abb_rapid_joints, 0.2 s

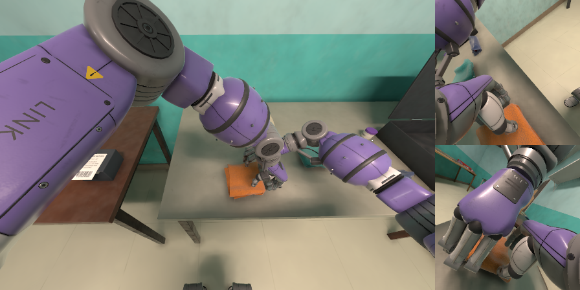R joints 63 47 -47 84 111 -67 -78, 473 -143 50, 0 32 -95, 0 95 32, 46, tips 15 16 125, 21 77 126, 4 78 126, -13 78 122. L joints 129 -13 -133 86 -64 27 173, 387 -155 50, 0 30 -95, -1 95 30, 45, tips 15 -17 124, 21 -77 125, 4 -77 125, -13 -78 121. Torso joints 439. Base. Head 0 49. Camera 161 0 520, 66 0 -75, 0 -100 0
T_ROB_R: MoveAbsJ [62.6,46.6,-47.0,84.2,111.4,-67.3,-78.2], vmax, fine, tool0;
T_ROB_R: g_MoveTo 46.0;
T_ROB_R: Set_thumb [15.0,16.4,124.9];
T_ROB_R: Set_index [20.9,77.4,125.9];
T_ROB_R: Set_middle [4.0,77.5,125.5];
T_ROB_R: Set_ring [-12.5,77.9,121.7];
T_ROB_L: MoveAbsJ [129.1,-13.2,-133.0,86.5,-64.0,27.1,172.8], vmax, fine, tool0;
T_ROB_L: g_MoveTo 45.2;
T_ROB_L: Set_thumb [14.8,-17.0,124.3];
T_ROB_L: Set_index [21.0,-77.2,125.1];
T_ROB_L: Set_middle [3.8,-77.2,125.2];
T_ROB_L: Set_ring [-12.9,-77.9,121.3];
Set_torso [439.4];
Set_base [0.0,0.0,0.0];
Set_head [0.1,48.8];

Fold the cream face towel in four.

T_ROB_R: MoveAbsJ [63.9,48.0,-47.6,86.9,110.7,-66.5,-74.4], vmax, fine, tool0;
T_ROB_R: g_MoveTo 49.9;
T_ROB_R: Set_thumb [15.0,13.9,124.6];
T_ROB_R: Set_index [20.8,79.5,125.7];
T_ROB_R: Set_middle [4.0,78.3,125.5];
T_ROB_R: Set_ring [-12.5,79.7,121.7];
T_ROB_L: MoveAbsJ [130.8,-11.5,-131.9,88.7,-63.7,26.9,172.5], vmax, fine, tool0;
T_ROB_L: g_MoveTo 49.3;
T_ROB_L: Set_thumb [14.8,-14.4,124.3];
T_ROB_L: Set_index [20.9,-79.2,125.2];
T_ROB_L: Set_middle [3.9,-79.3,125.1];
T_ROB_L: Set_ring [-12.9,-80.2,121.3];
Set_base [0.0,-0.1,0.0];
